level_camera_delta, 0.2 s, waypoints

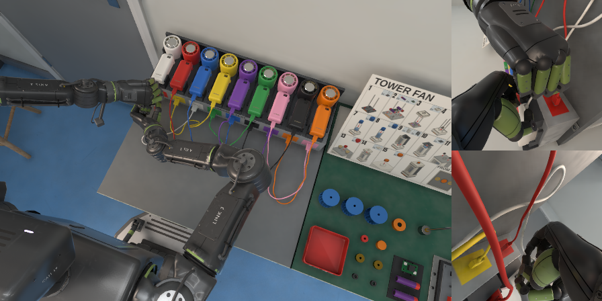R -240 878 472, 12 5 99, -85 51 8, 0, tips 18 40 106, 19 50 107, 7 45 63, -10 43 56, -22 42 51. L -231 855 504, 32 60 73, -92 2 38, 9, tips 17 -30 107, 18 -64 108, 7 -44 74, -10 -40 64, -21 -39 58. Base. Camera 951, 1 95 32, 100 -1 0

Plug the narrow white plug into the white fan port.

R500500500t500509495i502492495m500500500r500500500l500500500 L500500500500500500500t500500500i499500500m500500500r500500502l500500501 B500500500
